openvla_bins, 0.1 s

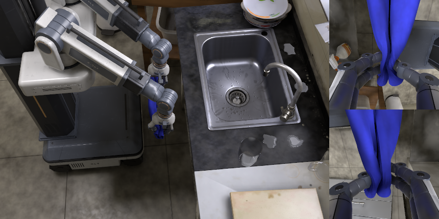R -16 92 1672, -11 53 84, 99 -1 13, 9, tips 0 -18 144, 12 7 145, -12 8 145. L -38 -118 1796, -11 53 84, -99 0 -13, 10, tips 0 19 145, 12 -8 145, -12 -7 145. Camera 2164, -3 -52 -85

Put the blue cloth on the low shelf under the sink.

128 130 137 127 131 127 0 128 128 128 128 128 128 128 128 128 129 130 136 128 131 127 0 128 128 128 128 128 128 128 128 128
